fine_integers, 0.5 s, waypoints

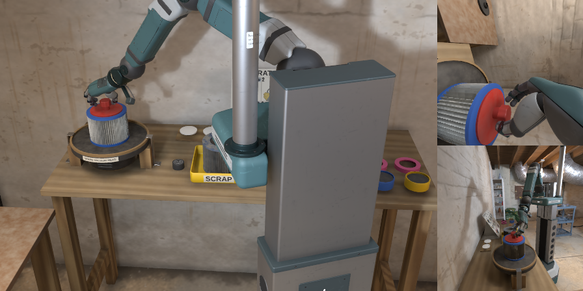R 637 442 241, 62 -10 -77, 22 97 5, 44, tips 15 17 124, 23 76 125, 6 76 125. Camera -1011 472 968, 84 -21 -49, -26 -97 -2
63650,44199,24111,2920,24400,-350,4365,1524,1740,12441,2336,7608,12547,638,7602,12491

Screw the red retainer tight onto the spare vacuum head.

63825,43777,23967,1832,23754,-725,2961,1531,2417,12442,2335,6790,12546,636,6845,12491
